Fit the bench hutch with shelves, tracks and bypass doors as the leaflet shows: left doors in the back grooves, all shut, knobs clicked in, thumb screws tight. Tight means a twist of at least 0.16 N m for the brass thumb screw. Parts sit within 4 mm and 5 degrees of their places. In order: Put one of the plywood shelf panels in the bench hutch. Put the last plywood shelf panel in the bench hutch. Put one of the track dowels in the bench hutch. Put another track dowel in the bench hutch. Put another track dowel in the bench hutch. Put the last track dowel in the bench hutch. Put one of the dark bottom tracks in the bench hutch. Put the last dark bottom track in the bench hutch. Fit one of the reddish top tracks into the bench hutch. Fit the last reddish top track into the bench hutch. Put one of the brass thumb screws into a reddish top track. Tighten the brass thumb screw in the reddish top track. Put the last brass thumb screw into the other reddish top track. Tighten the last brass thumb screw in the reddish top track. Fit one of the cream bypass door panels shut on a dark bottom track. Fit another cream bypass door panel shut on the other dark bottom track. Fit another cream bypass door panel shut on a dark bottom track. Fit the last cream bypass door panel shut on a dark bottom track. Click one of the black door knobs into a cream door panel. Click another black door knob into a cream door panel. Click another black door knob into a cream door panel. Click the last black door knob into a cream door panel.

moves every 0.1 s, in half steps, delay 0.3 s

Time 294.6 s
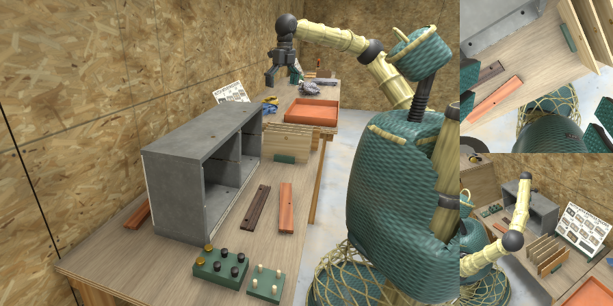C525 R552555532500600500592500540112e661525575

hold
R504508509500496500500
R511520526500492500500
R521534550500488500500
R530548568498482499460
R532556576498478499460
R533558579498480499460
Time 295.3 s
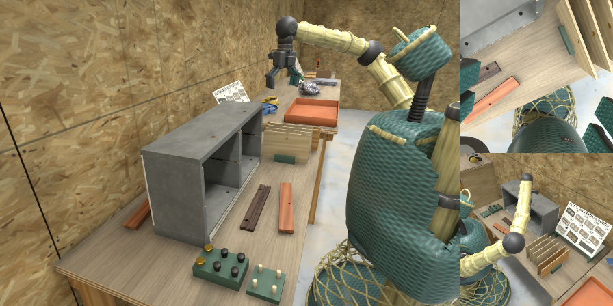C525 R554559538500600500589500545112e665528579

R534558577500482500460
R534558577500482500460
R534556577498480499478
R534556577498480499500
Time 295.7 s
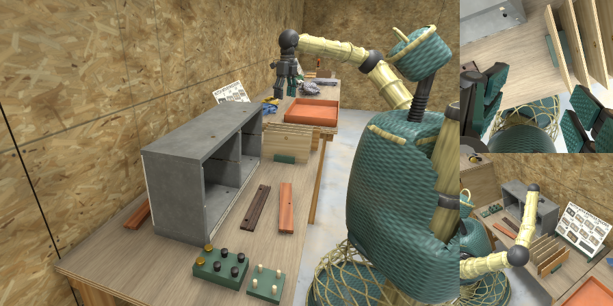C525 R562571554500600499582500558048e674540591

R533556579501482498500
R533558579501480498500e545542526
R534558577500478500500e553518515
R534556577500476500500e553516512
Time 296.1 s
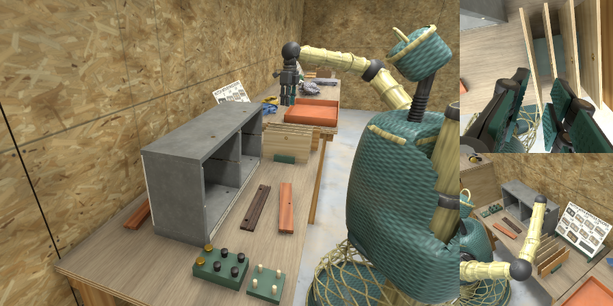C525 R569584571501600498572501569026e683552599

R535556575500476500500e547534518
R534560577500476500500e542550522
R535558580502478501500
R536556578502478501500
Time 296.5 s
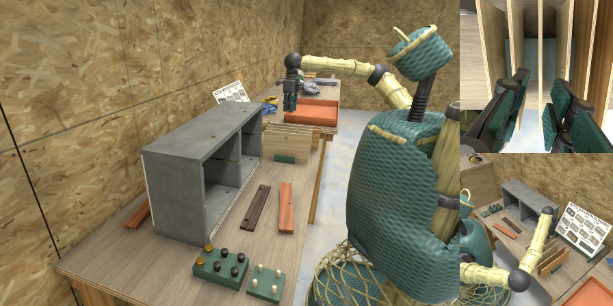C525 R576596588501600497559501581026e694558603

R535558575504478502500
R535558575504482502500
R532550564502486501500
R524538549502488501500
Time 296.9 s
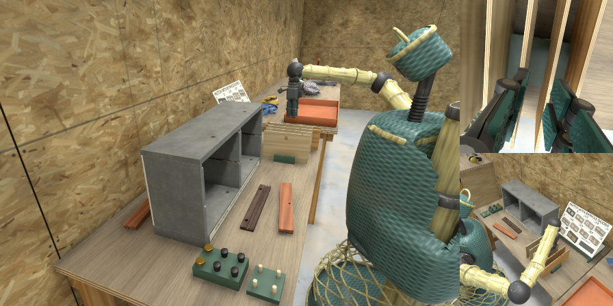C525 R584609605501600498545501589026e703568607

R514524530
R505508512
hold
hold
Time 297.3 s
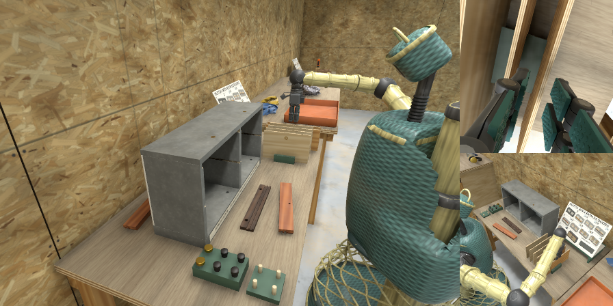C525 R590618616500600499537501593026e709575609

hold
R500502500
R500518500500498500500
R500536500
R500548500
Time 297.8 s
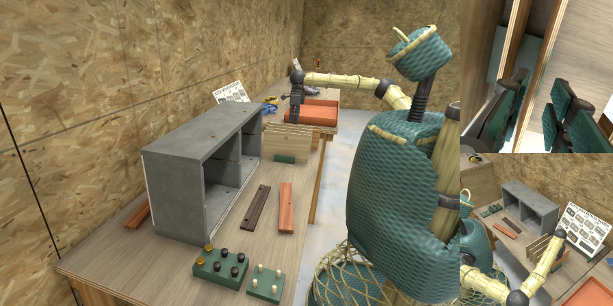C525 R590618616500600499537501593026e709575609

R500552500501500498500
R500550500
R500544500e502524505
R501526498e500520504
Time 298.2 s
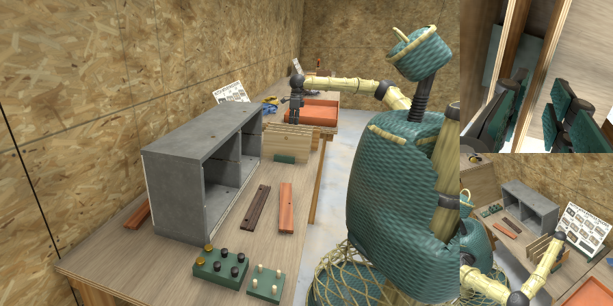C525 R590626616500600499536501593026e710579610

hold
hold
R498498499500500500474
hold
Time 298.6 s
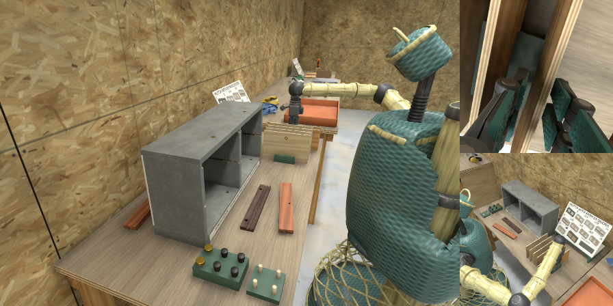C525 R590634616501600499536500593026e710582610

hold
R500498500
hold
hold
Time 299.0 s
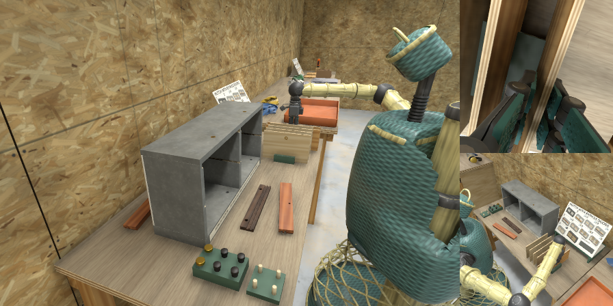C525 R590634616501600499536500593006e710582610

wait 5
R500496500
R501490498e503492499
R501484498e503486499
R498478499e500478500
R498474499e500474500
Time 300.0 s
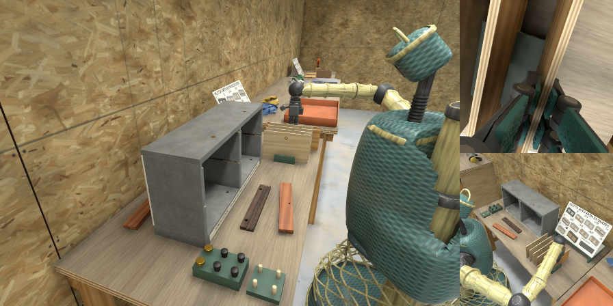C525 R590633617501600499536500593006e710582610

R498466499e502468501
R500460500e502462501
R500454500e503454499
R501452498e501454498
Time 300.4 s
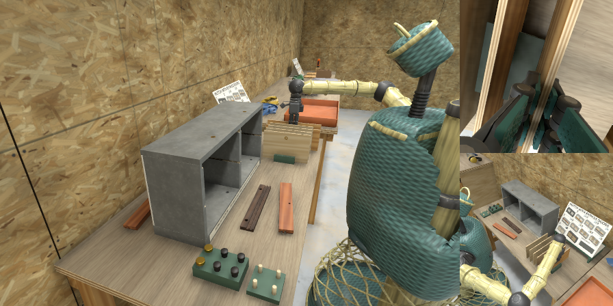C525 R590629616501600499536500593006e710576610

R500450500e501456498
R498454499e500460500
R498458499e500460500
R500458500e503458499
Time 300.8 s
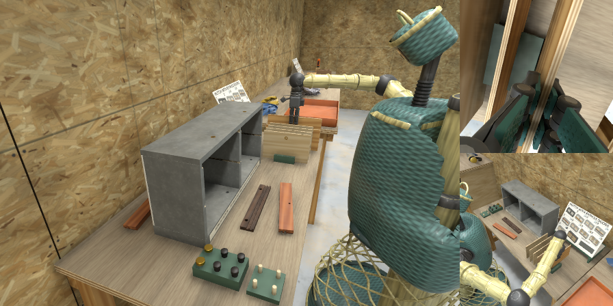C525 R590619616501600499536500593006e710566610

R501460498e503460499
R501460498e502462501
R500458500e502460501
R498454499e500456500
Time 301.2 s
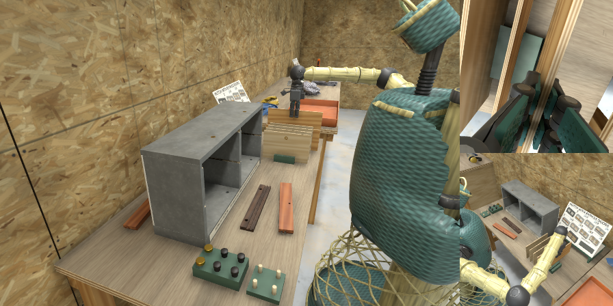C525 R590609616501600499536500593006e710558610

R498458499e500458500
R500458500e503458499
R500458500e503458499
R500458500e502460501
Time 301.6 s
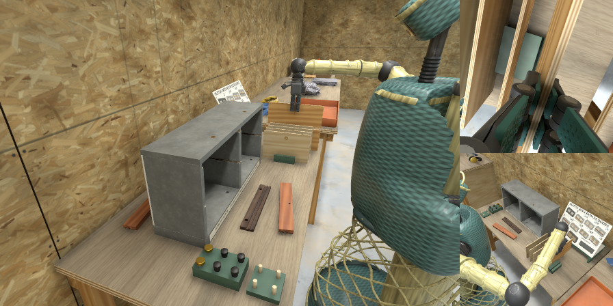C525 R590600616501600499536500593006e710549610

R498456499e500458500
R498460499e502460501
R499458497e502458501
R501454498e503454499
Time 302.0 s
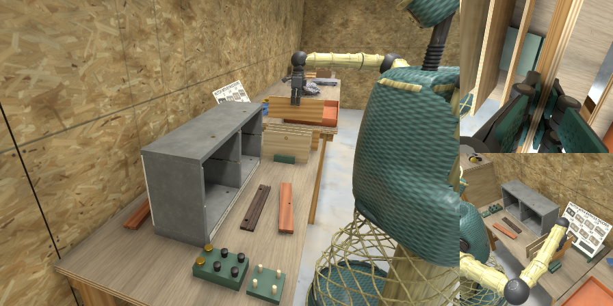C525 R590592617501600499536500593006e710540610

R500452500e503456499
R500456500e502458501
R500456500e500456500
R498458499e502456501
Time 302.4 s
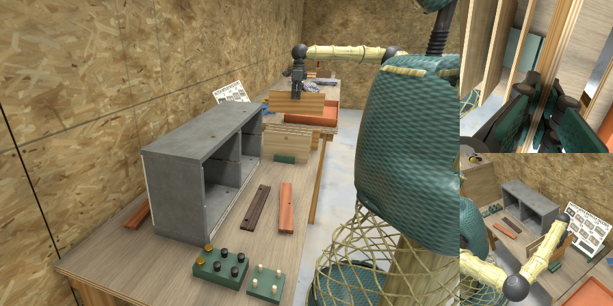C525 R590582616501600499536500593006e710531610

R499454497e500456500
R499454497e503456499
R500456500e503458499
R500460500e502460501
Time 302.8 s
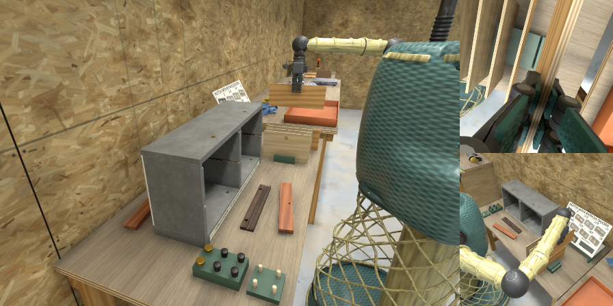C525 R590573616501600499536500593006e710521610

R500458500e502458501
R498454499e502454501
R498450499e501452498
R499456497e501460498
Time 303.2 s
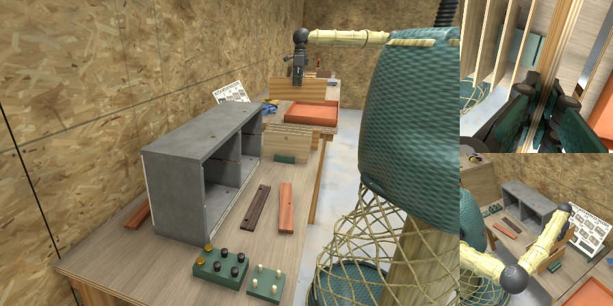C525 R590564616501600499536500593006e710512610

R500466500e502468501
R500466500e502464501
R500460500e502458501
R499454497e503456499
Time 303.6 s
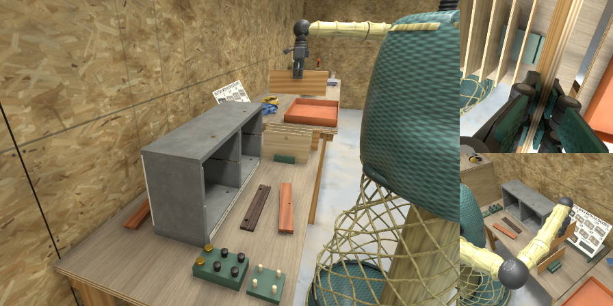C525 R590555616501600499536500593006e710504610

R499456497e503458499
R500460500e502462501
R500460500e502460501
R500460500e502458501
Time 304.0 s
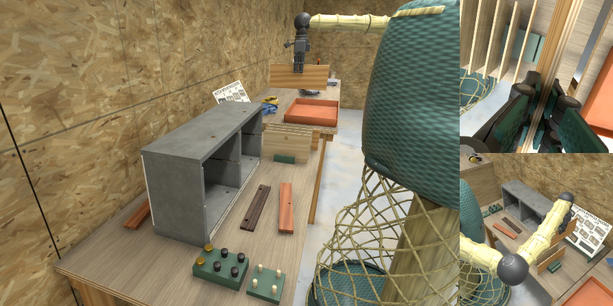C525 R590546616501600499536500593006e710495610

R499466497e502460501
R498472499e502470501
R498478499e500480500
R500486500e503488499
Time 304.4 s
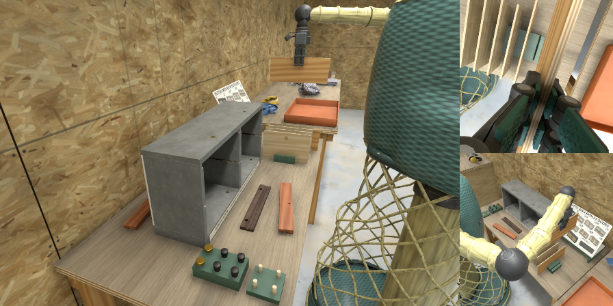C525 R590538617501600499536500593006e710486610

hold
hold
R498496499
R498496499
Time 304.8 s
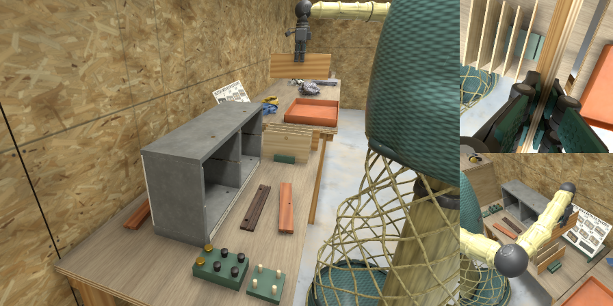C525 R590535617501600499536500593006e710483610

hold
hold
B495500503
B486500508
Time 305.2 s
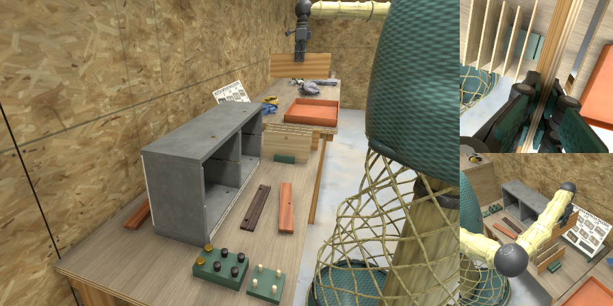C525 R590535616501600499536500593006e710483610

B475500515
R500492491502500501500 B463499522
R498494490 B453499529
B446498532
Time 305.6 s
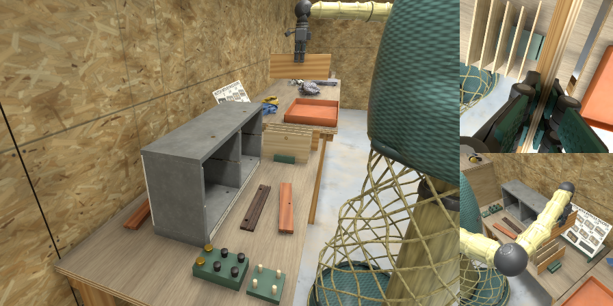C525 R588535611501600499534501594006e708483606

B439498536
B435498538
B434498538
R499496497 B434498539
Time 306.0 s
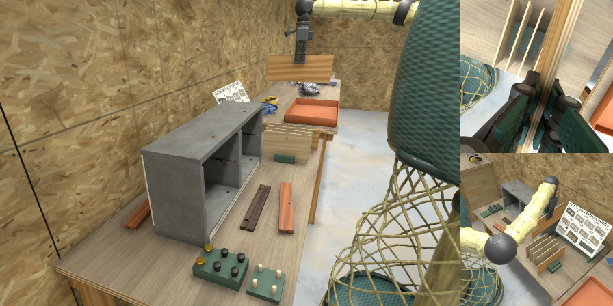C525 R582535582501600500525500597006e702483590

B437498537
B443498534
B451498528
R500500504 B459499523
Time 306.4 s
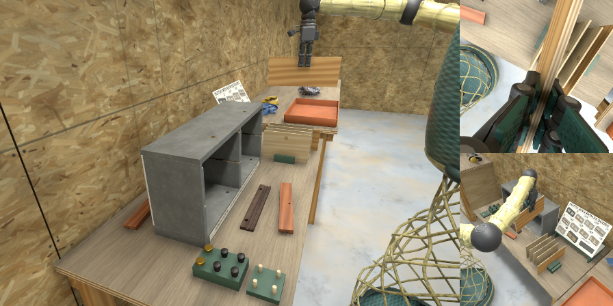C525 R580534547501600500514500599006e698483570

B470499516
R502500505 B482500510
B493500505
B499500509
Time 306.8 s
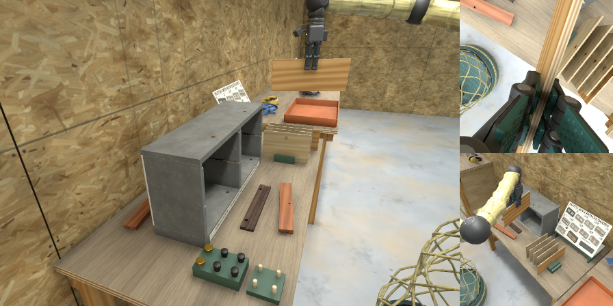C525 R580534525501600500506500600006e696483556

B500500520
R496498495 B500500533
R496496491 B501500545
B501500555
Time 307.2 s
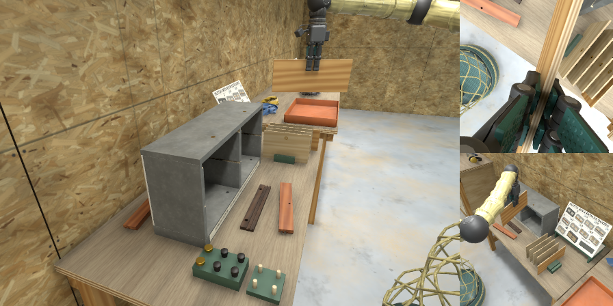C525 R577535521500600499503501600006e692483555

R496500498 B501500563
R498500499 B500500570
B500500575
B500500577
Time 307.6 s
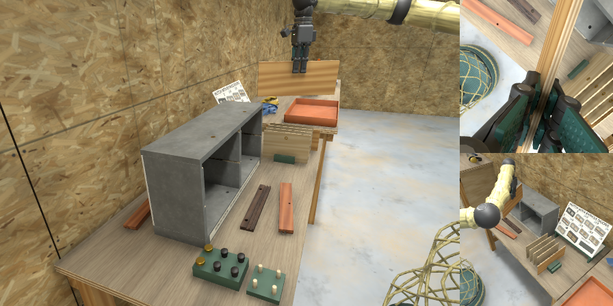C525 R556535500501600500487500599006e665483552

R498498495 B500500578
B500500576
B500500571
B500500564
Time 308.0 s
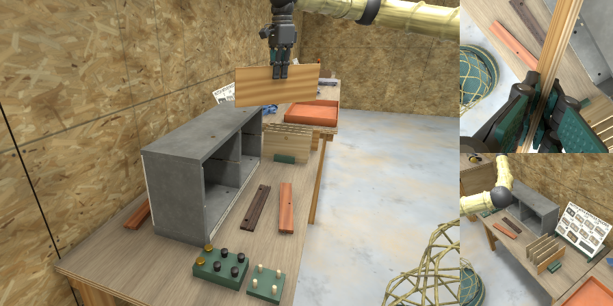C525 R533535465501600500465500594006e627483540

B500500556
R502498501 B500500546
R503498504 B500500535
B500500523
